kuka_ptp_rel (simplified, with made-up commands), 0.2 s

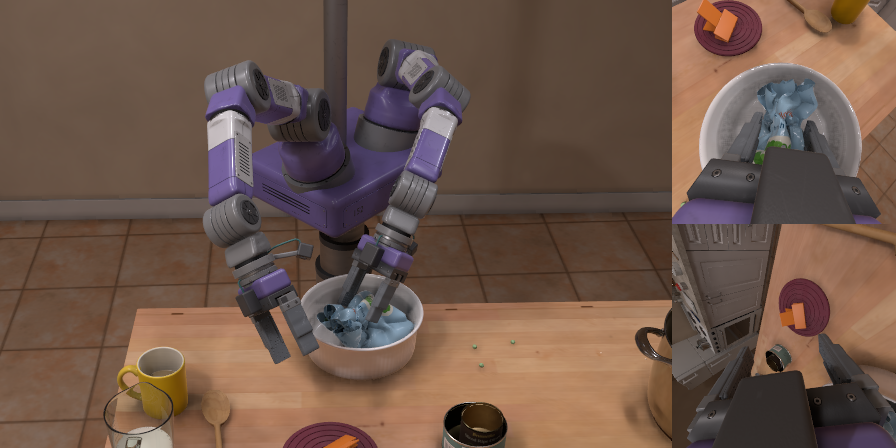R joints 62 34 18 66 14 38 31, 489 -644 173, 66 -7 -75, -74 11 -67, 94. L joints -37 84 28 45 -21 41 -41, 424 -416 94, 0 -62 -79, -100 5 -3, 60. Torso joints 277. Camera 1342 -1452 1159, -58 61 -54, 73 69 0

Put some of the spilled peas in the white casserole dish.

R: PTP_REL {A1 0.01, A2 0.03, A3 0.00, A4 -0.05, A5 0.00, A6 0.03, A7 -0.01}
L: PTP_REL {A1 0.26, A2 -3.47, A3 0.07, A4 2.38, A5 0.29, A6 1.10, A7 0.95}
